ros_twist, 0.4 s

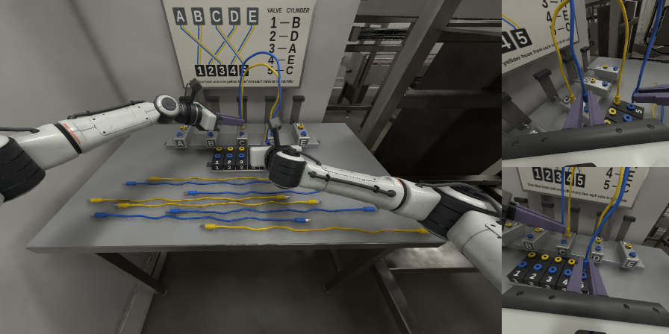R 625 -54 106, 91 6 -42, 7 -100 0, 12. L 729 45 139, 55 -72 -42, -79 -61 0, 12. Base. Head 0 43. Camera 153 0 442, 73 0 -68, 0 -100 0

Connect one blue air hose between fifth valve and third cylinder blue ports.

right_twist: {linear: {x: 0.000, y: 0.000, z: -0.008}, angular: {x: 0.00, y: 0.00, z: 0.00}}
right_gripper: {position: 0.007}
left_twist: {linear: {x: 0.003, y: 0.000, z: -0.008}, angular: {x: 0.00, y: 0.00, z: 0.00}}
left_gripper: {position: 0.007}
cmd_vel: {linear: {x: 0.000, y: 0.000}, angular: {z: 0.000}}
head: {pan: 0.00, tilt: 0.00}
